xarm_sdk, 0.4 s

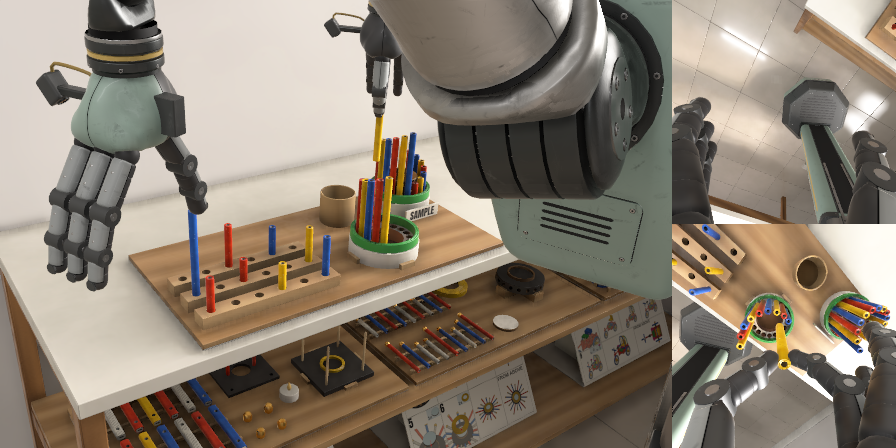R 457 -316 272, 3 -6 -100, 38 -92 7, 7, tips 0 -13 145, 23 78 145, 0 11 146, -23 78 145. L 388 290 324, 0 0 -100, 0 -100 0, 126, tips 0 76 145, 23 -74 147, 0 -74 147, -23 -74 147. Base. Camera -40 701 633, 43 -78 -46, -86 -51 5
right.set_servo_cartesian([457.3, -315.7, 271.6, 176.1, -0.1, 22.3])
right.set_gripper_position(45)
right.move_thumb(0.0, -13.4, 144.6)
right.move_index(23.0, 78.3, 145.0)
right.move_middle(0.0, 10.9, 146.2)
right.move_ring(-23.0, 77.9, 145.1)
left.set_servo_cartesian([388.3, 290.1, 323.8, 179.9, 0.1, 0.0])
left.set_gripper_position(850)
left.move_thumb(0.0, 75.7, 144.9)
left.move_index(23.0, -74.1, 146.5)
left.move_middle(0.0, -74.1, 146.5)
left.move_ring(-23.0, -74.1, 146.5)
base.move(0.0, 0.0, 0.0)

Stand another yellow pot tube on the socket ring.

right.set_servo_cartesian([451.1, -353.3, 235.0, 176.0, -0.1, 28.9])
right.set_gripper_position(0)
right.move_thumb(0.0, -6.4, 141.6)
right.move_index(23.0, 77.9, 145.2)
right.move_middle(0.0, -1.0, 141.2)
right.move_ring(-23.0, 77.5, 145.3)
left.set_servo_cartesian([388.5, 290.4, 323.6, 179.9, 0.1, 0.1])
base.move(0.1, 0.1, 0.0)
